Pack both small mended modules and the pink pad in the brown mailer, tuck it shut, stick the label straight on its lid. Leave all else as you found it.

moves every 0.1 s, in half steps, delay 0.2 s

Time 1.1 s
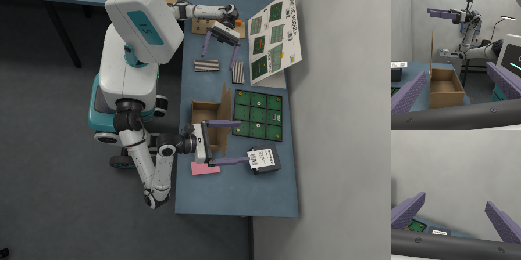C569 R570724321599507511512484402128e497786280 L555758420475507404407471523128e516792517

hold
R500496500 L500496500
R500486500e500488500 L500486500e500488500
R500474500e501476502 L500474500e500474500
R500464500e500464500 L500464500e500462500
R500454500e499452496 L500454500e502458499
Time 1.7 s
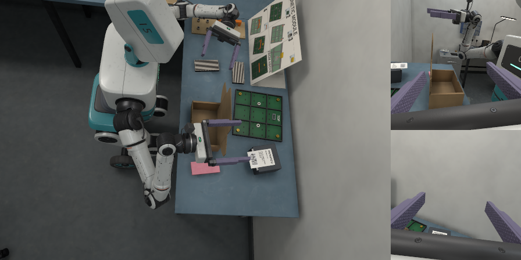C569 R571721321599507511512484402128e497785280 L555755420475507404407471522128e516791517

R500448500e501444496 L500448500e504454499
R500454500e501452498 L500454500e502456499
R500460500e500460500 L500460500e500460500
R500460500e500460500 L500460500e500460500
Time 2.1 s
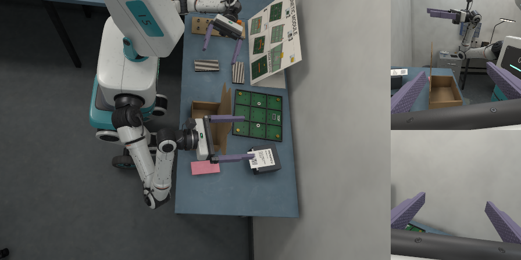C569 R570711321599507511512484402128e497774279 L555745420474507404407471523128e517782517

R500462500e501464502 L500462500e498460501
R500458500e500460500 L500458500e500458500
R500458500e500458500 L500458500e500458500
R500460500e500460500 L500460500e500460500
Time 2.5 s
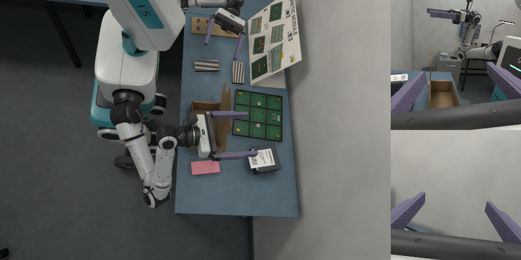C569 R571702321599507511512484402128e497766279 L555736420475507404407471523128e517773517

R500462500e500462500 L500462500e498462501
R500460500e500460500 L500462500e500462500
R500462500e500462500 L500462500e500462500
R500464500e500464500 L500462500e500462500
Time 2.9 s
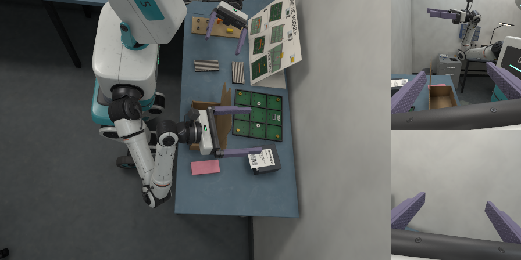C569 R571693321599507511512484402128e497756279 L555727420475507404407471522128e517764517

R500464500e501466502 L500464500e498462501
R498468501e499472504 L500470500e496464501
R498480501e498484507 L500482500e494474500
hold
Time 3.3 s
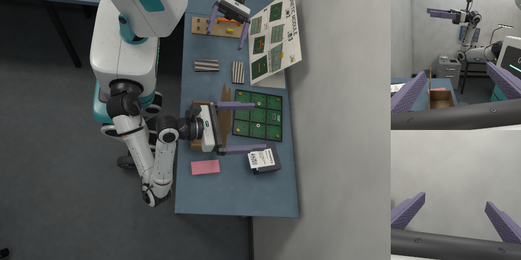C569 R571685321599507511512484402128e497748279 L555719420475507404407471523128e517755517

R502500499
hold
hold
hold
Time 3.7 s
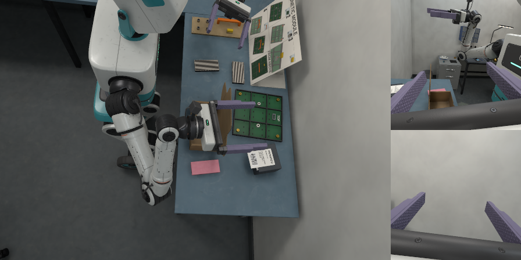C569 R571684321599507511512484402128e497747280 L555718420475507404407471522128e516752517

L510516508505498497468
L521536515511494493500
L534560526516492490500
L544580534521490486500
L548590535525488485500
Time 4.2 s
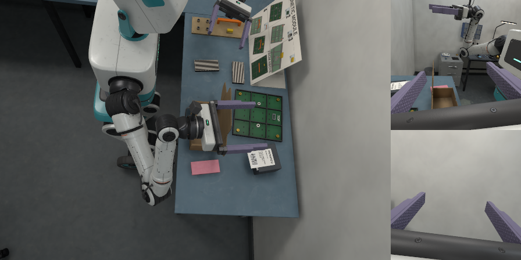C569 R570684321599507511512484402128e497746280 L557722421477511403406473520128e515752518

L548592535527488485500
L548594535529490486500
L548594535528490489500
L549592539528490489500
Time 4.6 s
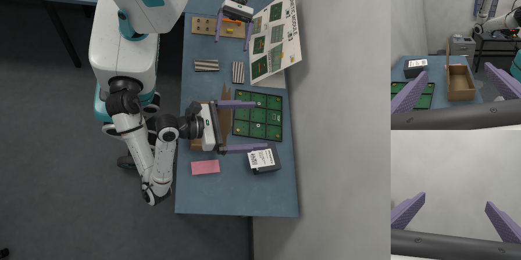C569 R570684321599507511512484402128e497746280 L567740429487530405402481508109e513751520

L550590543530490488500
L553586546532490488500
L554582550532490489500
L554584548531492492500
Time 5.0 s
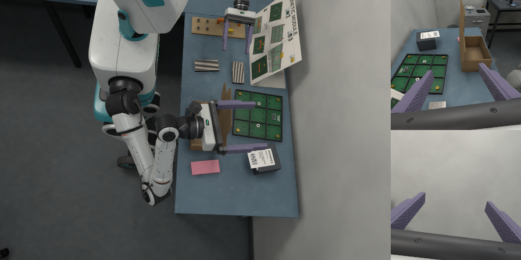C569 R570684321599507511512484402128e497746280 L578761437496550413401489498096e513750521

L548588541529492492500
L540592525523494494500
L530592511518496497500
L516574500510496499500
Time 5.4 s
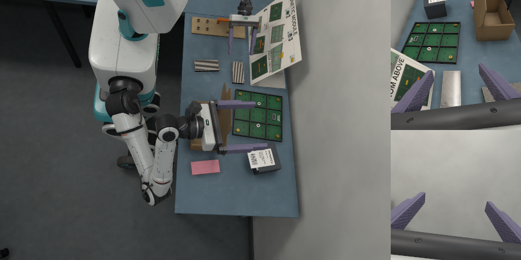C569 R571684321599507511512484402128e497746280 L589780447505568427401497490096e515749519

L509550494506498498500
L503526495
hold
hold
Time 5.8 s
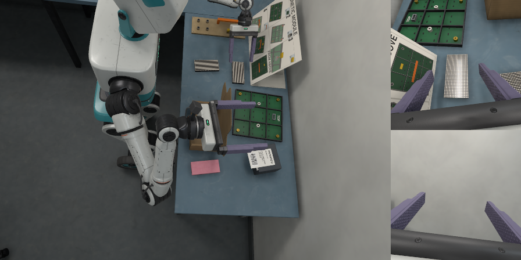C569 R570684321599507511512484402128e497746280 L594796448507574433401500488096e517752516

hold
L501512496500500500492
L501526489
L502534485
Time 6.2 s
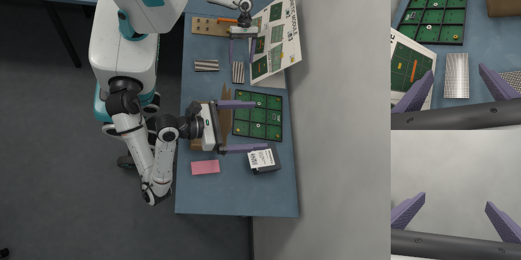C569 R570684321599507511512484402128e497746280 L594797448508574434401500488096e517752515

L502536483
L502538483
L502538485499498498466
L502536485
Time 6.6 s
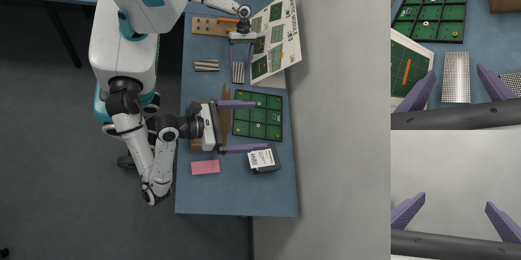C569 R570684321599507511512484402128e497746280 L594805444507574434401500489088e517755513

L503530487
L500520494
L497522497502500501500
hold
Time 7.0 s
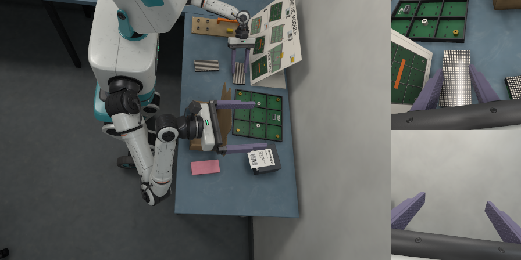C569 R570683321599507511512484402128e497746280 L595810442509573433401501488054e518758510

hold
L500504494
L501488489502500501536
L501484489
hold
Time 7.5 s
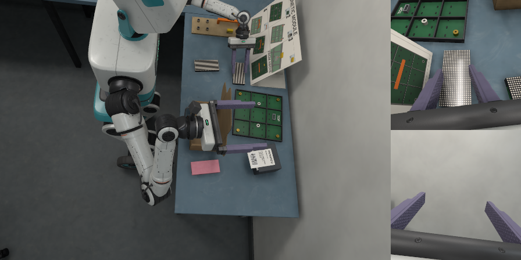C569 R570684321599507511512484402128e497746280 L595809441508574433401500488054e518758510

hold
hold
hold
L500502500
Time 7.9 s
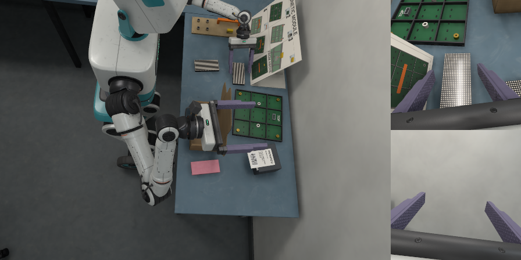C569 R570684321599507511512484402128e497746280 L595808440508574433401500488090e519757510

L500510500
L500520500
L500522500
L500516500500500500464
L500510500
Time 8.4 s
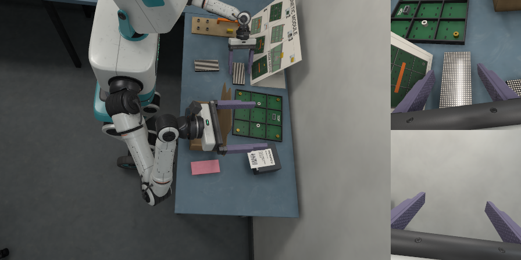C569 R570684321599507511512484402128e497746280 L595810440508574433401500488090e518758510

hold
hold
hold
hold
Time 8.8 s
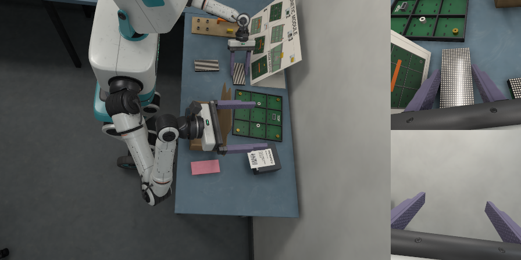C569 R570684321599507511512484402128e497746280 L595812440508574433401500488063e518758509

L501486502
L501468504
L502446508
L504434515
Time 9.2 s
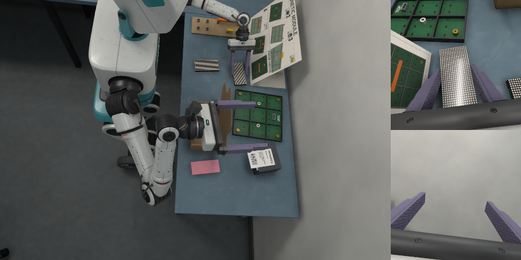C569 R571684321599507511512484402128e497746280 L595810440508574434401500488063e518758509

L507438533500498500500
L508448547500496500500
L509462543500496500500
L508474529498496501500
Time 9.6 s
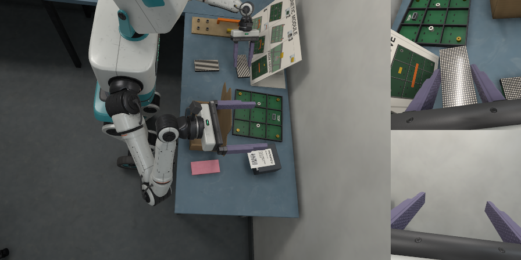C569 R570684321599507511512484402128e497746280 L596797446509575434401500486063e519753513

L504488515
hold
hold
hold
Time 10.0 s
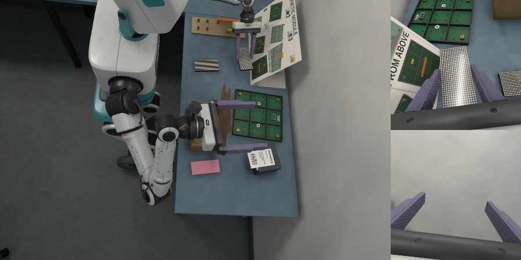C569 R570684321599507511512484402128e497746280 L597793451510574434401500484063e518750516

B496500498
B486500491
B472500481
B458501472
L497494497 B448502466
